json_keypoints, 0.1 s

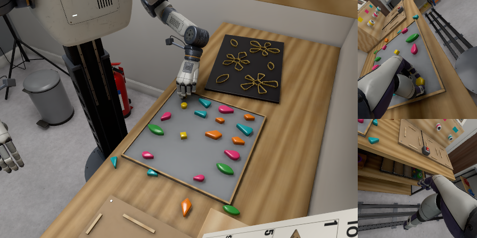R 190 -370 85, 0 0 -100, 100 0 0, 96, tips 15 -12 123, 21 106 124, 4 106 125, -13 107 122, -28 104 102. L 241 236 26, 0 0 -100, -55 83 0, 9, tips 15 -29 125, 16 -63 126, 6 -44 73, -10 -40 65, -21 -39 59. Base. Camera 876 -247 724, -56 40 -73, 60 80 -2
{"right": {"points": [190.0, -369.8, 205.0, 132.0, -369.8, 85.0, 248.0, -369.8, 85.0], "thumb": [14.9, -12.0, 123.1], "index": [21.1, 105.7, 124.2], "middle": [3.9, 106.3, 125.3], "ring": [-12.5, 106.7, 121.6], "little": [-28.1, 104.4, 102.2]}, "left": {"points": [241.8, 235.7, 146.4, 233.3, 247.8, 26.5, 249.6, 223.2, 26.4], "thumb": [15.2, -29.0, 124.6], "index": [15.5, -63.3, 125.6], "middle": [6.2, -43.5, 73.1], "ring": [-9.9, -39.9, 65.2], "little": [-21.1, -38.9, 58.8]}, "base": [0.0, 0.0, 0.000]}

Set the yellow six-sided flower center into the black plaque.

{"right": {"points": [190.0, -369.8, 205.1, 132.0, -369.8, 85.1, 248.0, -369.8, 85.2]}, "left": {"points": [242.4, 236.5, 158.4, 236.5, 244.6, 38.5, 247.6, 228.0, 38.4], "thumb": [16.2, -39.0, 121.6], "index": [16.5, -53.3, 122.6], "middle": [6.2, -43.5, 70.1], "ring": [-9.9, -39.9, 62.2], "little": [-20.6, -38.9, 56.8]}, "base": [-0.1, 0.2, 0.000]}
